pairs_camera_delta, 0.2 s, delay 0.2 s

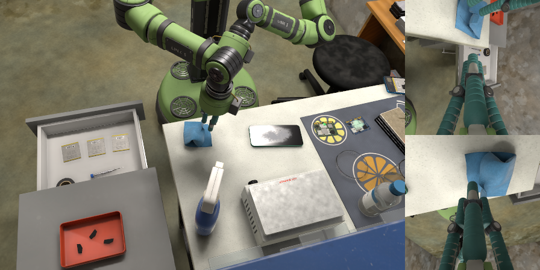R 21 -36 871, -11 50 86, -82 44 -36, 21. L 34 -147 913, -45 89 10, -25 -1 -97, 2. Camera 1051, 5 -51 -86

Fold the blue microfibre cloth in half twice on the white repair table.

R: position x=+0 y=+3 z=+0 rotation rx=-0.7 ry=+6.9 rz=+3.8 grip=-3 | L: position x=+0 y=+0 z=+0 grip=-2
